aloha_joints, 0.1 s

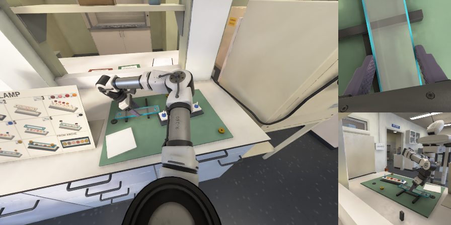R joints 9 107 -103 90 -86 103 152, 726 217 40, 13 -46 -88, -96 -26 0, 60. Torso joints 625. Base. Head 3 46. Camera 251 4 518, 70 3 -71, 5 -100 0
[0.152, 1.872, -1.802, 1.573, -1.495, 1.792, 2.655, 0.54, 0.625, 0.000, 0.000, 0.000, 0.047, 0.795]

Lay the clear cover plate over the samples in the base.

[0.164, 1.893, -1.784, 1.578, -1.480, 1.805, 2.644, 0.45, 0.625, 0.000, 0.000, 0.000, 0.050, 0.795]
